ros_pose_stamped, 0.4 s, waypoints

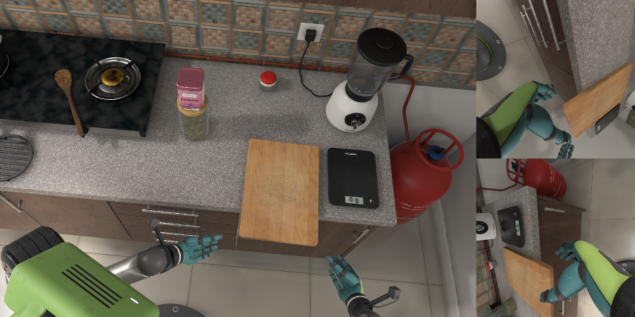R 596 -229 60, 26 96 -11, 49 -23 -85, 86, tips 15 -4 124, 21 97 125, 4 97 125, -12 98 122, -28 98 106. L 399 74 62, 87 -49 -10, -5 -30 95, 86, tips 15 4 124, 21 -97 126, 4 -97 126, -12 -98 121, -27 -98 105. Camera 155 -176 1232, 37 29 -88, 68 -74 4
right_pose: {position: {x: 0.5959, y: -0.2295, z: 0.0599}, orientation: {x: -0.736, y: -0.108, z: -0.266, w: 0.613}}
right_gripper: {position: 0.0862}
right_thumb: {thumb_x: 0.0149, thumb_y: -0.0039, thumb_z: 0.1242}
right_index: {index_x: 0.0207, index_y: 0.0972, index_z: 0.1252}
right_middle: {middle_x: 0.0040, middle_y: 0.0973, middle_z: 0.1255}
right_ring: {ring_x: -0.0125, ring_y: 0.0979, ring_z: 0.1218}
right_little: {little_x: -0.0281, little_y: 0.0976, little_z: 0.1059}
left_pose: {position: {x: 0.3988, y: 0.0737, z: 0.0624}, orientation: {x: 0.689, y: 0.278, z: 0.419, w: 0.522}}
left_gripper: {position: 0.0857}
left_thumb: {thumb_x: 0.0153, thumb_y: 0.0038, thumb_z: 0.1245}
left_index: {index_x: 0.0213, index_y: -0.0970, index_z: 0.1258}
left_middle: {middle_x: 0.0037, middle_y: -0.0967, middle_z: 0.1257}
left_ring: {ring_x: -0.0123, ring_y: -0.0980, ring_z: 0.1214}
left_little: {little_x: -0.0275, little_y: -0.0984, little_z: 0.1054}

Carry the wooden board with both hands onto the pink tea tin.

right_pose: {position: {x: 0.5856, y: -0.2326, z: 0.0382}, orientation: {x: -0.642, y: -0.004, z: -0.258, w: 0.722}}
right_thumb: {thumb_x: 0.0151, thumb_y: -0.0036, thumb_z: 0.1241}
right_index: {index_x: 0.0206, index_y: 0.0965, index_z: 0.1255}
right_middle: {middle_x: 0.0040, middle_y: 0.0975, middle_z: 0.1255}
right_ring: {ring_x: -0.0122, ring_y: 0.0974, ring_z: 0.1222}
right_little: {little_x: -0.0276, little_y: 0.0975, little_z: 0.1062}
left_pose: {position: {x: 0.3978, y: 0.0810, z: 0.0397}, orientation: {x: 0.579, y: 0.281, z: 0.456, w: 0.614}}
left_gripper: {position: 0.0853}
left_thumb: {thumb_x: 0.0153, thumb_y: 0.0037, thumb_z: 0.1245}
left_index: {index_x: 0.0210, index_y: -0.0964, index_z: 0.1256}
left_middle: {middle_x: 0.0037, middle_y: -0.0969, middle_z: 0.1257}
left_ring: {ring_x: -0.0122, ring_y: -0.0973, ring_z: 0.1211}
left_little: {little_x: -0.0272, little_y: -0.0981, little_z: 0.1055}
